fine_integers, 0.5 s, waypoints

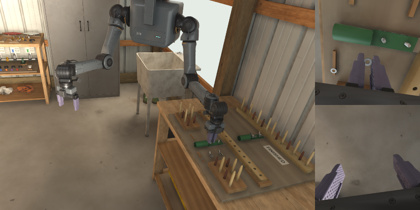R 595 -266 170, 0 0 -100, 0 100 0, 94. L 421 540 82, 0 0 -100, -61 79 0, 16. Base. Camera 1488 537 870, -82 -26 -50, -34 94 9
59486,-26588,17032,-6,-31410,-12,9400,42148,54006,8235,-10074,29747,-3,1557,0,0,0

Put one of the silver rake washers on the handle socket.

59503,-26595,17044,-6,-31416,1,9400,34263,58430,7925,-10088,29785,26,1348,-17,17,2
